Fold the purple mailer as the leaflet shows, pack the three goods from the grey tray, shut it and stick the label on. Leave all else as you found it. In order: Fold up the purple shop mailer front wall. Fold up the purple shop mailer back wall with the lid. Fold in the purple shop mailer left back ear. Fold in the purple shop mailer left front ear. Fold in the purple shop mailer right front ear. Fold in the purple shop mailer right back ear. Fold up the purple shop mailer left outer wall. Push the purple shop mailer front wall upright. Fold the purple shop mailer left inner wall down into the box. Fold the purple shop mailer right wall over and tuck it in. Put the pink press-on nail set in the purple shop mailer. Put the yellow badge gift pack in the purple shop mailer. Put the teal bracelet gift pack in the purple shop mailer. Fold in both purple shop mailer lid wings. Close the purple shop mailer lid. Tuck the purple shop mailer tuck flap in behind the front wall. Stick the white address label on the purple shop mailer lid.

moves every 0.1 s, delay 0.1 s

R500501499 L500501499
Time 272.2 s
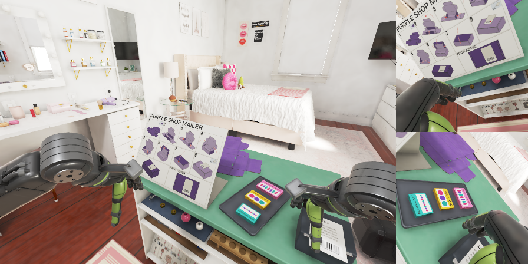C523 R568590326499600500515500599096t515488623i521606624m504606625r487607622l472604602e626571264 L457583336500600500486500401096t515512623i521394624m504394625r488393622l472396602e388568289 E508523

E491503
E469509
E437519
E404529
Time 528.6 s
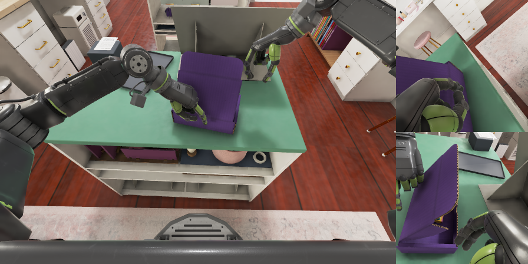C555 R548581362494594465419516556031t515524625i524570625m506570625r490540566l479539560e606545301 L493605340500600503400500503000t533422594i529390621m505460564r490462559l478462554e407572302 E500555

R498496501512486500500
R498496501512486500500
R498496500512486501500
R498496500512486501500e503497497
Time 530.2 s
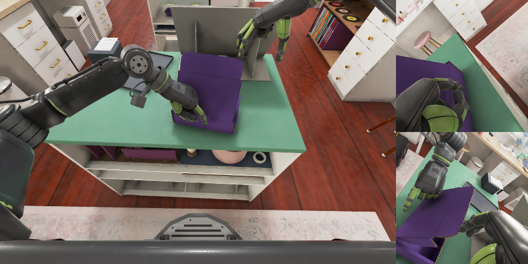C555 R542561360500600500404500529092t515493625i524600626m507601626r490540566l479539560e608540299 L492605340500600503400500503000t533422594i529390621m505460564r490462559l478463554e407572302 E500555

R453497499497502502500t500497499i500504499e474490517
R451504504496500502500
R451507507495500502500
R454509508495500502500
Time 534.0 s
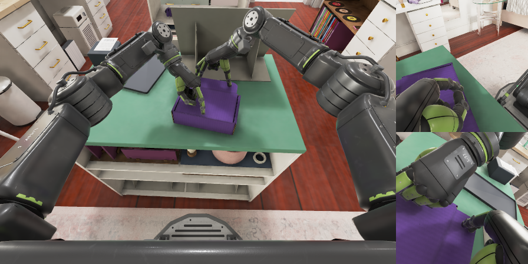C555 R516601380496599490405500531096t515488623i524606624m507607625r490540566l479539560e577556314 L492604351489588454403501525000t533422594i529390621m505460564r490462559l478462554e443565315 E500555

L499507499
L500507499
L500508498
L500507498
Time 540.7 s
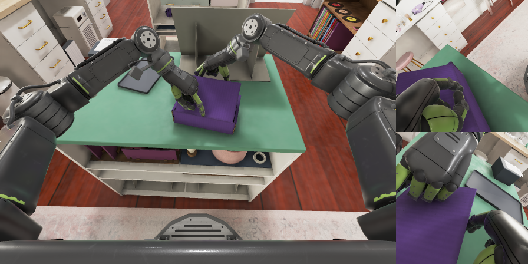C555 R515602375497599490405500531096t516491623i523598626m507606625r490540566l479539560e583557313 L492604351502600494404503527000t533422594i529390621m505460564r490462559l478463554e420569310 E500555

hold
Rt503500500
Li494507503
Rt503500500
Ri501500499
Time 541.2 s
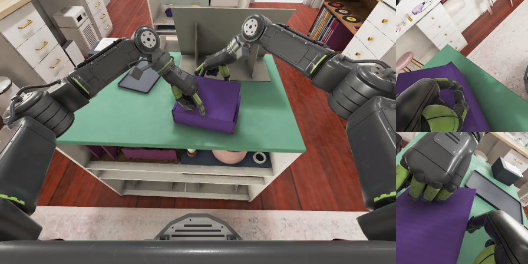C555 R515602375497599490405500531096t516491623i523598627m507606625r490540566l479539560e583557313 L492604351502600494404504527000t533422594i529390621m505460564r490462559l478463554e420569310 E500555

Rt504501500i501501499 L500508501502498504500
Rt503501500i501502499 Li494506502
Ri500500501
Ri500498501
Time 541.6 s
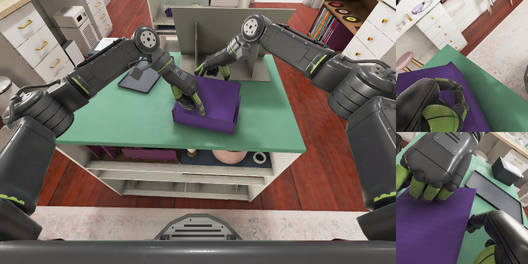C555 R515602375497599490405500531095t517491623i524598626m507606625r490540566l479539560e583557313 L492604351502600494404503527000t533422594i529390622m505460564r490462559l478463554e420569310 E500555

Ri500499500
Ri501501499 L500509502499498504500
R500500499 L500509502497498505500i494505501
Rt502500500 L500509502495498506500
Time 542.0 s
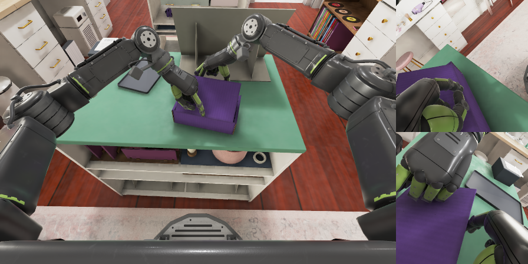C555 R515602375497599490405500531095t517492623i523597626m507606625r490540566l479539560e583557313 L492604351502600493404504527000t533422594i529390622m505460564r490462559l478463554e421569310 E500555

Ri500499500 L500509502495498506500l499500500
Ri500498501 L500509502495498505500i495506502
Ri500498501 L501509502495498505500
R500500499 L500509502495499506500
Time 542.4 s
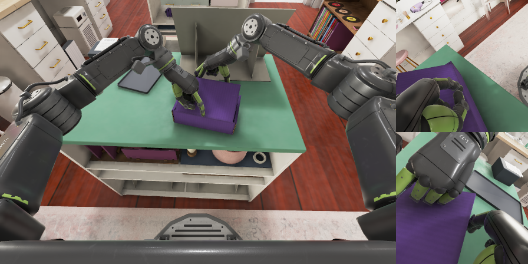C555 R515602375497599490405500531095t517492623i523598626m507606625r490540566l479539560e583557313 L492604351499599484404503526000t533422594i529390621m505460564r490462559l478463554e425569311 E500555

Ri501500500 L500509501495499506500i494507502
R500500499 L500509501495498505500
R500500499t503500500i501502499 L500509501495498505500l501499501
L500509501495499506500i494507503
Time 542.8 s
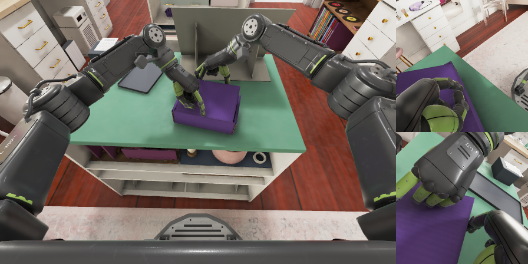C555 R515602375497599490405500531094t516492623i523597627m507606625r490540566l479539560e583557313 L492605351497597475404503526000t533422594i529390621m505460564r490462559l478463554e429568313 E500555

L500508501494499506500
L500509501494499505500
R499499499i502500500 L500509501494499505500
R499499499 L500509501494499506500l499500501
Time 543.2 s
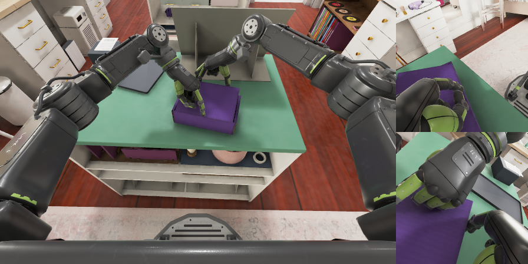C555 R516602375497599490405500531094t516492623i522598626m507606625r490540566l479539560e583557313 L492605351494594467404503526000t533422594i529390622m505460564r490462559l479462554e434567314 E500555

Ri502499501 L500509500494499506500
Ri502498501
R499499498500500500500 Li494507502
hold
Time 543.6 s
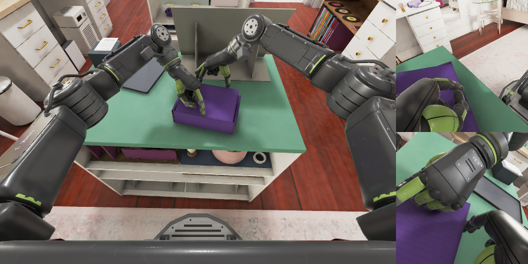C555 R516602376497599490405500531094t515492623i522598626m507606625r490540566l479539560e583557313 L492605351492591460403503526000t533422594i529390622m505460564r490462559l479462554e439566315 E500555

hold
Ri502499500 Ll499500502
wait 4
Rt504499500
hold
Ri503498501
Rt503499500 Ll500500501
Ri503499500
Rt504499500i502499500
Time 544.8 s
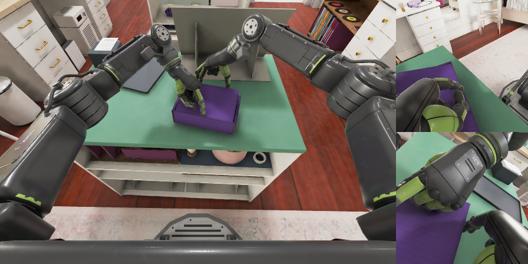C555 R516602376497599490405500532094t515492623i523597627m507606625r490540566l479539560e583557313 L492605351492591460403503526000t533422594i529390621m505460564r490462559l478463555e439566315 E500555

Rt505499500i502500500
Rt506499500
Ri502500500
Rt504499500i502500500 Li493507502
Rt503499499
Ri502501499 Ll500499500
hold
Rt505500500
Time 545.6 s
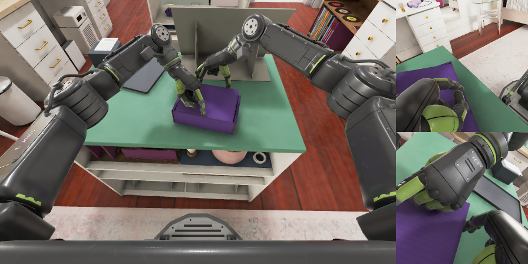C555 R516602376497599490405500532094t516492623i523597626m507606625r490540566l479539560e583557313 L492605351492591459403503526000t533422594i529390621m505460564r490462559l478463555e439566315 E500555

R499498498t505500501i502499501 L499508500l499500501
R500493505t503500501i501498501 L499509500498499504500
R502488513i501497501 L499509500497499504500
R503482513t500499499i500503499 L499508500498500504500
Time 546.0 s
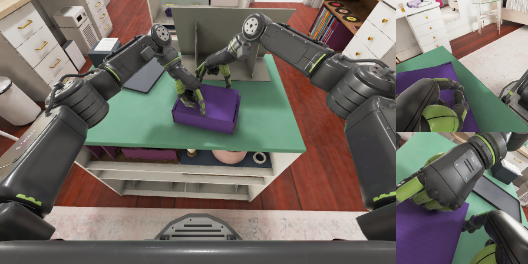C555 R516601377497599490405500531094t518493623i524597626m507606625r490540566l479539560e582556314 L492605351492591458403503526000t533422594i529390621m505460564r490462559l478462555e440566315 E500555

R502480507t497496500i499509498
R500482497t497495500i499509498 L499506499505499503500i494507502
R498487489e511489497 L499505498510499501500
R496493482500501500500t499499500 L498504498514499500500l501500499e470501495
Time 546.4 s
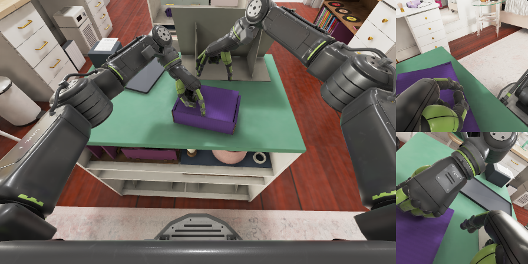C555 R517593380497599490405500531096t516489623i524604625m507606625r490540566l479539560e578553315 L492605351492590458404503526000t533422594i529390621m505460564r490462559l478462555e441566315 E500555

R495498479i500501500 L498503498517499499500
R496506485 L499502498514499499500
R498513493 L499502499510498500500
R499515498 L499501500508498501500
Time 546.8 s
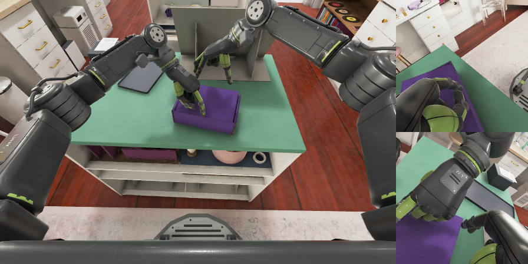C555 R515592373497599490405500532096t515488623i524605625m507606625r490540566l479539560e585551313 L492605351496597477404502527000t533422594i528390621m505460564r490462559l478462554e429567313 E500555

R500515498 L499500500507499500500i496507502
R500515498 L499500499507499500500i497506502
R500515497 L499499498507499500500
R500515497 L498498499507499500500i498503502
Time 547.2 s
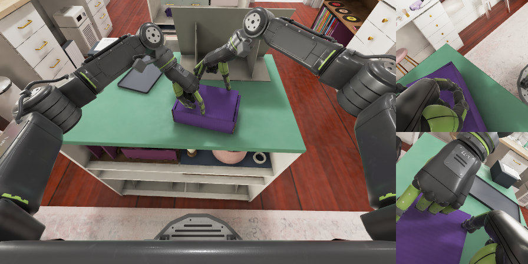C555 R515598372497599490405500532096t515488623i524604625m507606625r490540566l479539560e586554312 L492604351498599486403501526000t533422594i525393622m505460564r490462559l478462554e424568311 E500555

R500514497 L499497499506500499500i499503501
R499510497 L500498499504500499500i500501501
Li505496498
Rm500500501 Li505494498
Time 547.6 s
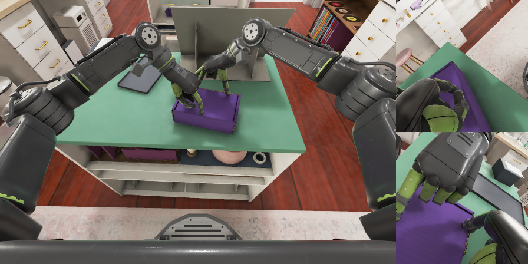C555 R515603371496599491405499532096t515488623i524604625m506606625r490540566l479539560e587557312 L492602351499600495403500526000t533422594i523397624m505460564r490462559l478462554e421568310 E500555

Li504495498
Li502497499
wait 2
L499501500
Rm500501501
hold
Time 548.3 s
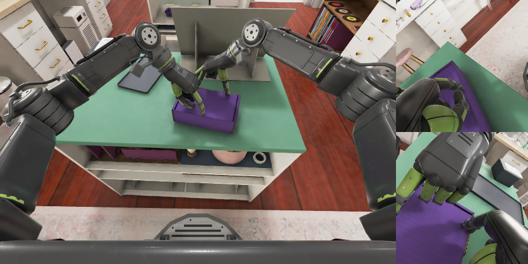C555 R514603372495599491405498532096t515488623i524604625m506606625r490540566l479539560e587557312 L492603351499600495403500526000t533422594i529390621m505460564r490462559l478462554e421568310 E500555

L500501499
hold
R500499499 L500498500
R500488500m500501500 L500491501
R501478499500501499500 L498484501501499500500
R504474495500503499500 L494482500501496500500
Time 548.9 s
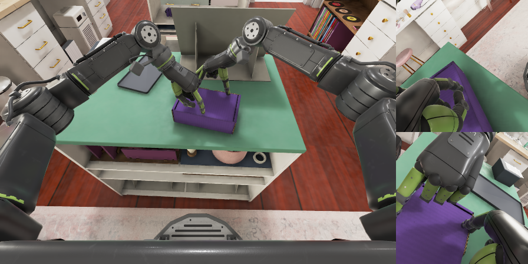C555 R515601371496599490405499532096t515488623i524604625m506607626r490540566l479539560e587556312 L492601352499600495403500526000t533422594i529390621m505460564r490462559l478462554e421567310 E500555

R510477490501505499500 L489483499501492500500
R516480485501508499500e526484489 L483483499500487500500
R520483481501510499500m500499500e531484484 L478483499501484501500
R522484479502511499500e532485481 L476483499501483501500
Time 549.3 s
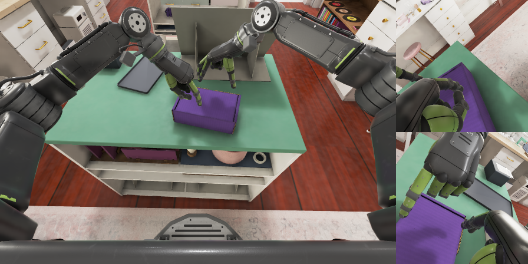C555 R519591368497600492408500539096t515488623i524604625m506607626r490540566l479539560e594550309 L488593352499600496401500514000t533422594i529390621m505460564r490462559l478462554e415564308 E500555

R522485479502511499500 L476483498501482500500
R522486478501511499500 L476483498501482500500
R522484478501512499500 L476482499501482500500
R522485479501512499500 L476483499501482500500e478488485
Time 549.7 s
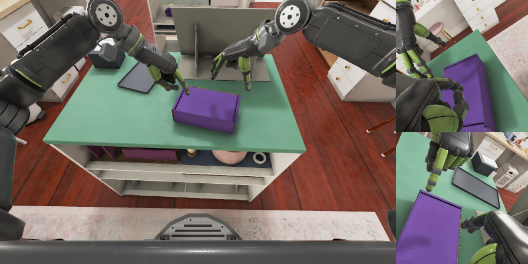C555 R529583359497600495416500554096t515488623i524604625m506606626r490540566l479539560e607545300 L477585352500600497401499487000t533422594i529390621m505460564r490462559l478462554e404561302 E500555

R522484479502511499500 L476483498501482500500e479486485
R522484479502511498500 L476484499501482501500
R522485478501511498500 L476484499501482501500
R522484479501511499500 L476482498501482500500
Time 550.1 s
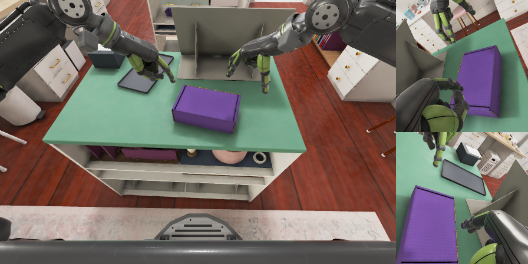C555 R539576351499600499427500568096t515488623i524604625m506606626r490540566l479539560e617541290 L467577352500600499408499461000t533422594i529390621m505460564r490462559l478462554e394555296 E500555

R518488483501509499500 L481486498501485500500
R509494491 L490494499
hold
L500501500500500500500
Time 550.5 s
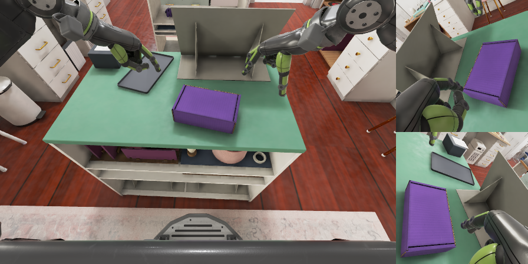C555 R546570345500600501436499577096t515488623i524604625m506606626r490540566l479539560e623539283 L459571351500600500418500443000t533422594i529390621m505460564r490462559l478462554e389553291 E500555

R500502499500500500500 L500501499
R500501498
hold
hold
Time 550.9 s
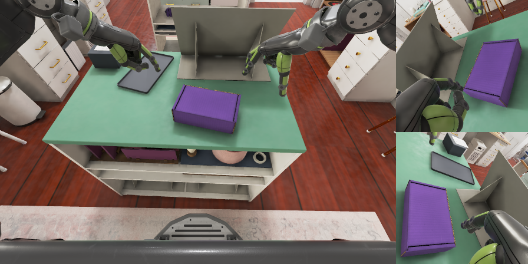C555 R546571344500600500436500577096t515488623i524604625m506606626r490540566l479539560e623539283 L459571351500600500418500443000t533422594i529390621m505460564r490462559l478462554e389553290 E500555

hold
B499501497
B498505490
B496509482
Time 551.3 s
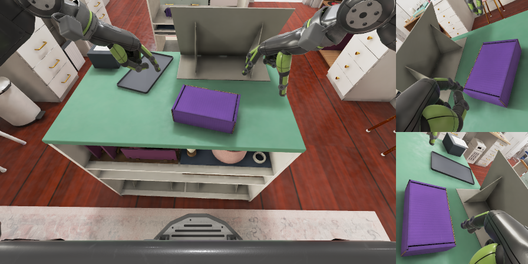C555 R546571344500600500436500577096t515488623i524604625m506606626r490540566l479539560e623539283 L459571351500600500418500443000t533422594i529390621m505460564r490462559l478462554e389553290 E500555

B493512475
B492515468
B490519461
B489522454
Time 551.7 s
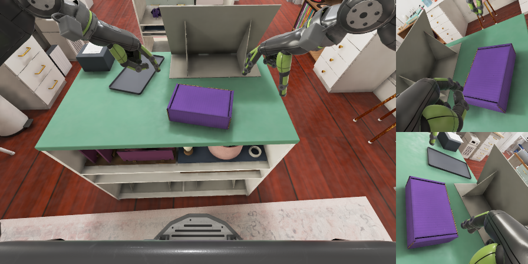C555 R546570344500600500436500577096t515488623i524604625m506606626r490540566l479539560e623539285 L459571351500600500418500443000t533422594i529390621m505460564r490462559l478462554e389553289 E500555

B488525448
B487528442
B485530437
B484533432
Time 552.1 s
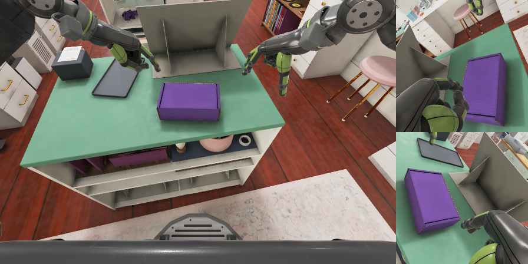C555 R546571344500600500436500577096t515488623i524604625m506606626r490540566l479539560e623539286 L459571351500600500418500443000t533422594i529390621m505460564r490462559l478462554e389553288 E500555

B484535428
B483537424
B482538422
B482539419
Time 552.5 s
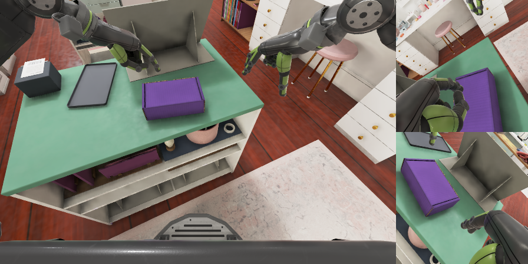C555 R546571344500600500436500577096t515488623i524604625m506606626r490540566l479539560e623539288 L459571351500600500418500443000t533422594i529390621m505460564r490462559l478462554e389553288 E500555

B482540417
B482540417
B482540417
B482540417
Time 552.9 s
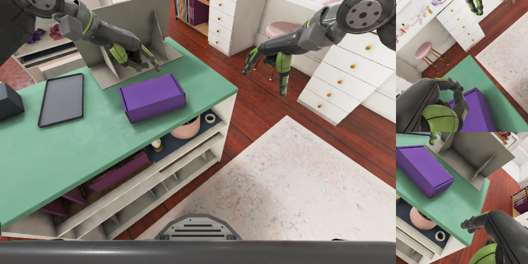C555 R546570345500600500436500577096t515488623i524604625m506606626r490540566l479539560e623539288 L459571352500600500418500443000t533422594i529390621m505460564r490462559l478462554e389553288 E500555

B482540418
B482539421
B482537423
B483535427
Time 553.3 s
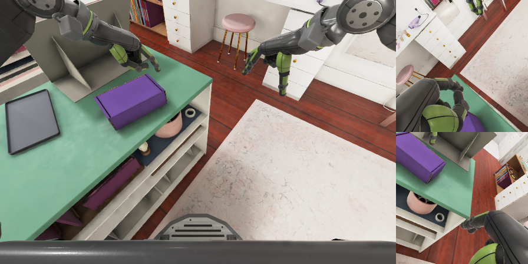C555 R546571345500600500436500577096t515488623i524604625m506606626r490540566l479539560e623539288 L459571351500600500418500443000t533422594i529390621m505460564r490462559l478462554e389553289 E500555

B484533431
B485531435
B487529440
B488526447
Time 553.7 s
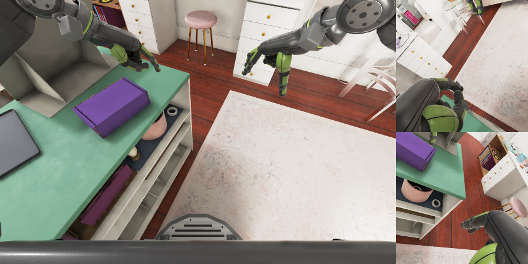C555 R546570345500600500436500577096t515488623i524604625m506606626r490540566l479539560e623539287 L459571352500600500418500443000t533422594i529390621m505460564r490462559l478462554e389553289 E500555

B489523452
B490519459
B491516466
B493513473
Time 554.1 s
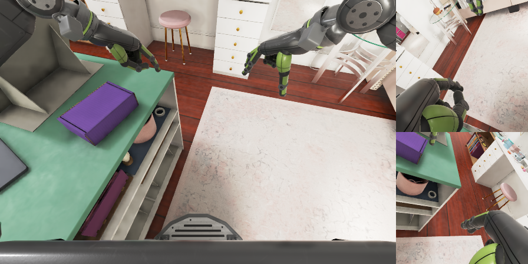C555 R546570345500600500436500577096t515488623i524604625m506606626r490540566l479539560e623539283 L459571351500600500418500443000t533422594i529390621m505460564r490462559l478462554e389553291 E500555

B495510480
B497506488
B499502495
hold
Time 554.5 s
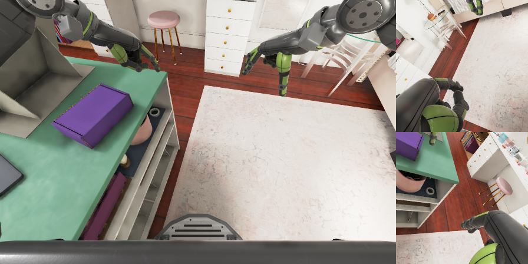C555 R546570345500600500436500577096t515488623i524604625m506606626r490540566l479539560e623539283 L459571351500600500418500443000t533422594i529390621m505460564r490462559l478462554e390553291 E500555

hold
hold
hold
E502500
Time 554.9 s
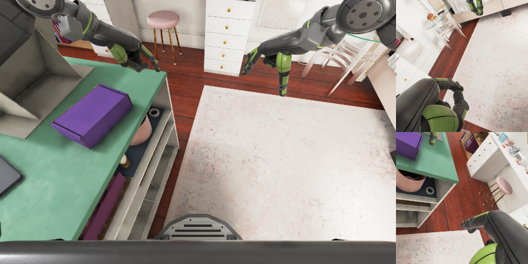C555 R546571344500600500436500577096t515488623i524604625m506606626r490540566l479539560e623539283 L459571351500600500418500443000t533422594i529390621m505460564r490462559l478462554e389553290 E500555

E516497
E543493
E577488
E608483
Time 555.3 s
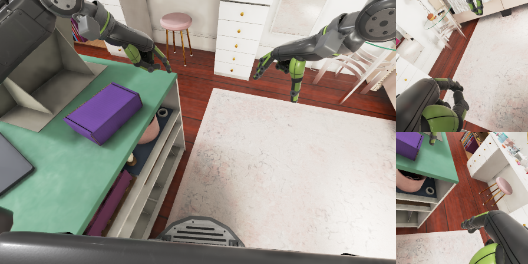C554 R557571339500600500444500583096t515488623i524604625m506606626r490540566l479539560e627540270 L471572355500600500413500451000t533422594i529390621m505460564r490462559l478462554e395553302 E506554

E631479
E642477
E639477
E623480
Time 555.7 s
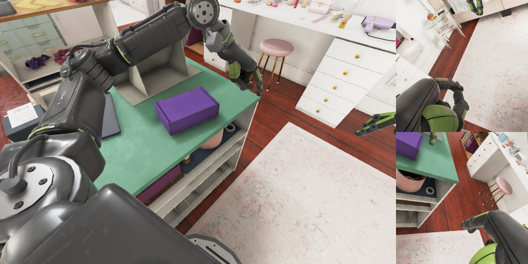C549 R605572293500600500496500600096t515488623i524604625m506606626r490540566l479539560e628541198 L540573352500600500400500505000t533422594i529390621m505460564r490462559l478462554e448554347 E538549

E596484
E561490
hold
hold
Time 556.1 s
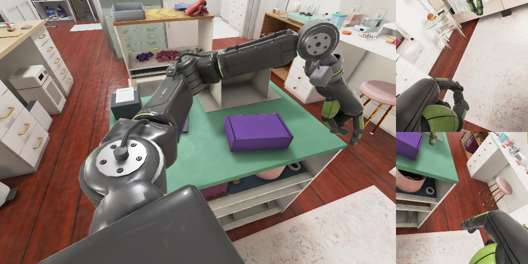C545 R621574248500600500536500593096t515488623i524604625m506606626r490540566l479539560e605542151 L584574327500600500410500543000t533422594i529390621m505460564r490462559l478462554e497556358 E561545

hold
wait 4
Lt500504505m500500502
Lt498523521i498501501m500503516r500500501
Lt492551531i496503502m500481548r500500502l500500502
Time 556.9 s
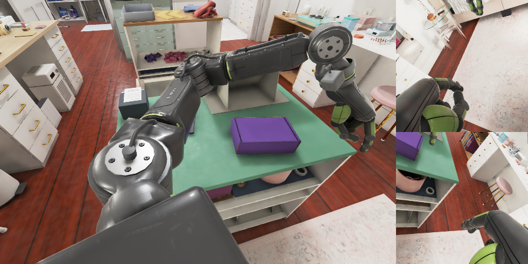C545 R621574245500600500538500593096t515488623i524604625m506606626r490540566l479539560e603542148 L587575325500600500411500546000t533422595i529390621m505460565r490462559l478462554e500556359 E562545

Lt487574525i495504503m501451557r500499505l500500503
Lt486564510m501439541l501500503
Lt489543498m501455514
Lt494521495m501474500l501500501
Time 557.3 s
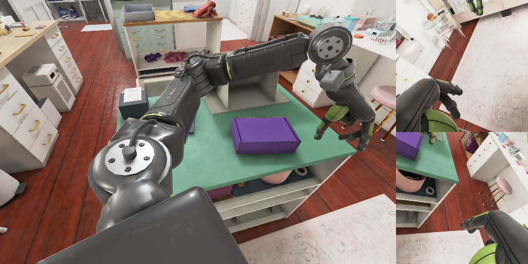C545 R621574245500600500538500593096t515488623i524604625m506606626r490540566l479539560e603542148 L587575325500600500411500546070t521492628i524393624m506420625r490461563l479462557e500556359 E562545

Lr500499501
Lt499504499l500499501
Lm500498500r500499501
Lr500499502l500499501
